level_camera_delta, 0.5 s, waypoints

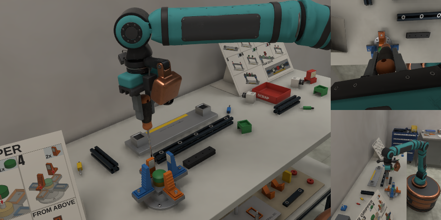R -88 380 712, 0 100 0, 67 0 74, 31. Camera 620, -4 47 88, 100 9 0

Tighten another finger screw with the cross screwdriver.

R480512489500449500490
